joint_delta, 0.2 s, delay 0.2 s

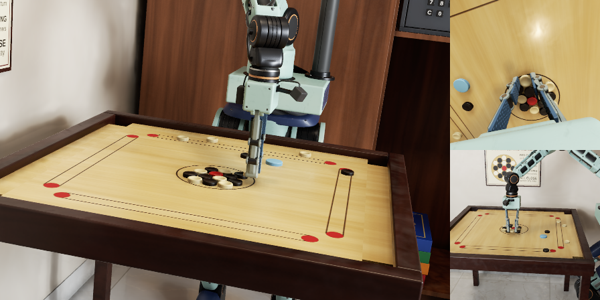R joints 17 50 35 88 -33 52 -61, 583 68 39, 0 1 -100, 100 1 0, 29. Torso joints 204. Base. Camera 1981 273 428, -95 -18 -25, -22 97 11

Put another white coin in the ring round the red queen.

R493508493496495498503494 B500500500
